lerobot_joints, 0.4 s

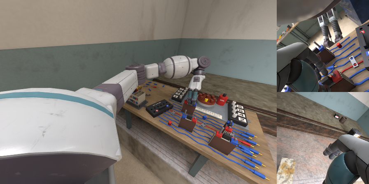R joints 115 39 -44 99 57 -106 41, 805 -215 359, 0 0 -100, 100 -1 0, 119, tips 21 -14 152, 30 130 154, 6 130 155. L joints 114 59 -75 72 123 -111 -122, 714 448 114, 7 -17 -98, 78 63 -5, 24, tips 22 -36 153, 34 -80 155, 9 -80 155. Torso joints 342. Base. Head 70 31. Camera 193 85 495, 29 80 -52, 94 -34 0
{"right_j1.pos": 114.7, "right_j2.pos": 39.4, "right_j3.pos": -44.4, "right_j4.pos": 98.9, "right_j5.pos": 57.5, "right_j6.pos": -105.6, "right_j7.pos": 41.5, "right_grip.pos": 100, "right_thumb_x.pos": 21.3, "right_thumb_y.pos": -13.6, "right_thumb_z.pos": 151.9, "right_index_x.pos": 29.9, "right_index_y.pos": 129.6, "right_index_z.pos": 153.6, "right_middle_x.pos": 5.7, "right_middle_y.pos": 130.3, "right_middle_z.pos": 154.5, "left_j1.pos": 114.3, "left_j2.pos": 58.7, "left_j3.pos": -75.1, "left_j4.pos": 72.1, "left_j5.pos": 122.6, "left_j6.pos": -111.2, "left_j7.pos": -122.2, "left_grip.pos": 20, "left_thumb_x.pos": 21.5, "left_thumb_y.pos": -35.7, "left_thumb_z.pos": 153.4, "left_index_x.pos": 33.7, "left_index_y.pos": -80.2, "left_index_z.pos": 154.6, "left_middle_x.pos": 9.1, "left_middle_y.pos": -80.0, "left_middle_z.pos": 154.7, "t1.pos": 342.5, "forward.pos": 0.0, "left.pos": 0.0, "turn_left.pos": 0.0, "pan.pos": 70.0, "tilt.pos": 31.2}

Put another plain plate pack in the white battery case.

{"right_j1.pos": 114.7, "right_j2.pos": 39.4, "right_j3.pos": -44.4, "right_j4.pos": 98.9, "right_j5.pos": 57.5, "right_j6.pos": -105.6, "right_j7.pos": 41.5, "right_grip.pos": 100, "right_thumb_x.pos": 21.2, "right_thumb_y.pos": -13.5, "right_thumb_z.pos": 151.9, "right_index_x.pos": 30.0, "right_index_y.pos": 129.5, "right_index_z.pos": 153.6, "right_middle_x.pos": 5.7, "right_middle_y.pos": 130.2, "right_middle_z.pos": 154.5, "left_j1.pos": 114.3, "left_j2.pos": 58.7, "left_j3.pos": -75.1, "left_j4.pos": 72.1, "left_j5.pos": 122.6, "left_j6.pos": -111.2, "left_j7.pos": -122.2, "left_grip.pos": 8, "left_thumb_x.pos": 21.6, "left_thumb_y.pos": -44.1, "left_thumb_z.pos": 153.5, "left_index_x.pos": 33.8, "left_index_y.pos": -72.3, "left_index_z.pos": 154.7, "left_middle_x.pos": 9.1, "left_middle_y.pos": -71.1, "left_middle_z.pos": 154.8, "t1.pos": 342.5, "forward.pos": 0.0, "left.pos": 0.0, "turn_left.pos": 0.0, "pan.pos": 70.0, "tilt.pos": 31.2}
